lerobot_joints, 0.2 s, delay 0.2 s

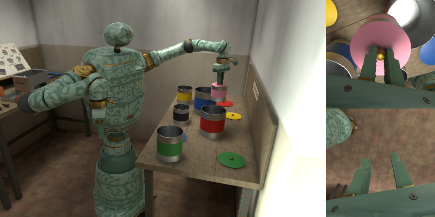R joints 68 76 -46 120 143 -136 43, 384 -375 1066, 1 0 -100, 77 -64 0, 33. L joints 131 56 -120 80 144 -112 46, 518 415 1131, 2 0 -100, -17 -98 0, 13. Torso joints 339. Base. Camera 1099 -864 1537, -58 72 -39, 78 63 1
{"right_j1.pos": 68.4, "right_j2.pos": 75.7, "right_j3.pos": -46.4, "right_j4.pos": 120.1, "right_j5.pos": 142.9, "right_j6.pos": -135.8, "right_j7.pos": 42.6, "right_grip.pos": 30, "left_j1.pos": 131.2, "left_j2.pos": 55.7, "left_j3.pos": -119.9, "left_j4.pos": 80.0, "left_j5.pos": 144.4, "left_j6.pos": -111.9, "left_j7.pos": 46.2, "left_grip.pos": 12, "t1.pos": 338.5, "forward.pos": 0.0, "left.pos": 0.0, "turn_left.pos": 0.0}

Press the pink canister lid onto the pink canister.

{"right_j1.pos": 68.5, "right_j2.pos": 75.4, "right_j3.pos": -46.5, "right_j4.pos": 119.9, "right_j5.pos": 142.8, "right_j6.pos": -136.0, "right_j7.pos": 42.7, "right_grip.pos": 30, "left_j1.pos": 131.0, "left_j2.pos": 55.6, "left_j3.pos": -119.9, "left_j4.pos": 79.6, "left_j5.pos": 144.5, "left_j6.pos": -111.9, "left_j7.pos": 45.9, "left_grip.pos": 0, "t1.pos": 338.6, "forward.pos": -63.1, "left.pos": -52.2, "turn_left.pos": 9.6}
